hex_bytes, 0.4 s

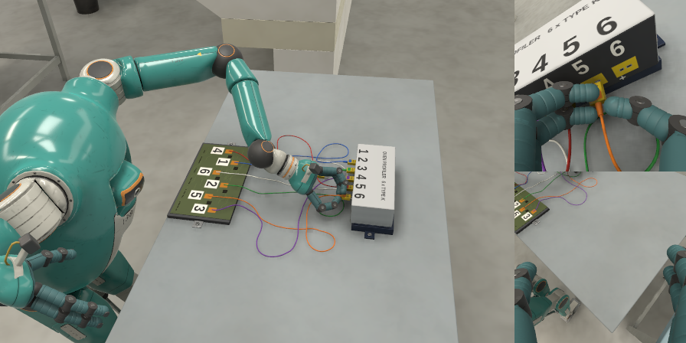R -318 655 537, 64 64 42, 53 3 -85, 126, tips 0 -75 146, 12 74 147, -12 74 147. L 173 882 973, 85 50 -17, -42 45 -79, 4, tips 0 12 128, 12 -9 130, -12 -9 129. Base. Camera 923, -3 63 78, 100 5 0

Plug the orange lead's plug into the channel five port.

80080080080080080000080080080080080080080080080082A7ED857800800800FD38008008008008008008008087F2800800800
